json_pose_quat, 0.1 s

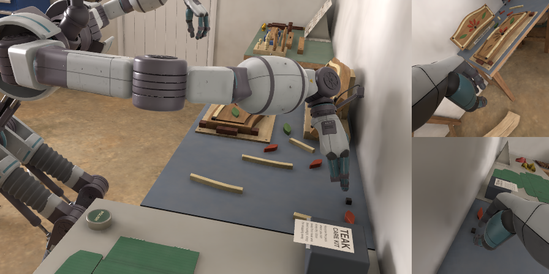R 987 -309 58, 34 -2 -94, -11 -99 -2, 12, tips 22 35 153, 23 80 155, 8 54 93. L 454 682 175, 0 0 -100, -86 51 0, 19, tips 21 -38 154, 34 -77 155, 9 -77 155. Camera 721 -1272 609, -9 89 -44, 99 12 6
{"right": {"position": [0.987, -0.309, 0.058], "rotation": [0.002, 0.983, -0.058, 0.173], "gripper": 0.012, "thumb": [0.022, 0.035, 0.153], "index": [0.023, 0.080, 0.155], "middle": [0.008, 0.054, 0.093]}, "left": {"position": [0.454, 0.682, 0.175], "rotation": [0.000, -0.495, 0.869, -0.001], "gripper": 0.019, "thumb": [0.021, -0.038, 0.154], "index": [0.034, -0.077, 0.155], "middle": [0.009, -0.077, 0.155]}}

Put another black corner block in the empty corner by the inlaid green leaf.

{"right": {"position": [0.997, -0.321, 0.049], "rotation": [0.001, 0.983, -0.055, 0.173], "thumb": [0.022, 0.036, 0.153], "index": [0.023, 0.081, 0.155]}}
